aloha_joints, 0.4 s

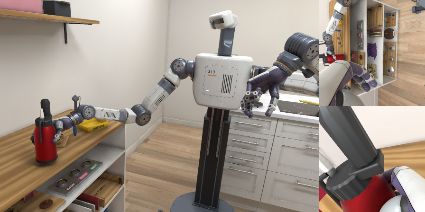R joints 24 30 24 71 27 -35 63, 677 -620 111, 88 25 -40, 27 -96 0, 71, tips 14 7 125, 20 92 126, 4 92 125, -13 93 121, -28 92 108. L joints 94 39 -66 82 106 -87 -92, 618 157 334, 58 -7 -81, 53 79 31, 46, tips 15 -17 124, 24 -77 125, 6 -78 125, -10 -40 66, -21 -39 59. Torso joints 723. Base. Camera 1361 81 546, -91 -29 -29, -32 94 6
[1.635, 0.683, -1.149, 1.424, 1.849, -1.522, -1.610, 0.47, 0.015, -0.017, 0.124, 0.024, -0.077, 0.125, 0.006, -0.078, 0.125, -0.010, -0.040, 0.066, -0.021, -0.039, 0.059, 0.421, 0.522, 0.424, 1.246, 0.472, -0.617, 1.103, 0.73, 0.014, 0.007, 0.125, 0.020, 0.092, 0.126, 0.004, 0.092, 0.125, -0.013, 0.093, 0.121, -0.028, 0.092, 0.108, 0.723, 0.000, 0.000, 0.000]

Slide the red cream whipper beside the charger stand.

[1.634, 0.687, -1.148, 1.429, 1.849, -1.521, -1.609, 0.48, 0.015, -0.016, 0.124, 0.024, -0.077, 0.125, 0.006, -0.078, 0.125, -0.010, -0.040, 0.066, -0.021, -0.039, 0.059, 0.216, 0.353, 0.625, 1.637, 0.209, -0.779, 1.276, 0.58, 0.018, 0.055, 0.113, 0.021, 0.073, 0.127, 0.004, 0.076, 0.123, -0.013, 0.084, 0.122, -0.028, 0.092, 0.108, 0.723, 0.000, 0.000, 0.000]
